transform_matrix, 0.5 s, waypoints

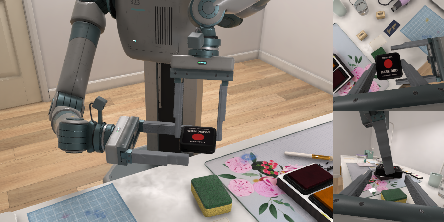R 594 254 123, -18 98 0, 98 18 0, 100. L 587 279 153, 33 6 -94, 17 -98 0, 76. Camera 1213 421 565, -83 -28 -49, -32 95 0
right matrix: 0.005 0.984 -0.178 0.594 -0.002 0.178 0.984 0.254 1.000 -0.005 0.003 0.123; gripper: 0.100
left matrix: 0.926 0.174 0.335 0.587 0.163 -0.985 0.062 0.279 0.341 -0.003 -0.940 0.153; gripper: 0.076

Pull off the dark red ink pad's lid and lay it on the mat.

right matrix: 0.005 0.985 -0.174 0.588 -0.001 0.174 0.985 0.288 1.000 -0.005 0.002 0.124
left matrix: 0.926 0.174 0.335 0.587 0.163 -0.985 0.062 0.279 0.341 -0.003 -0.940 0.154; gripper: 0.066
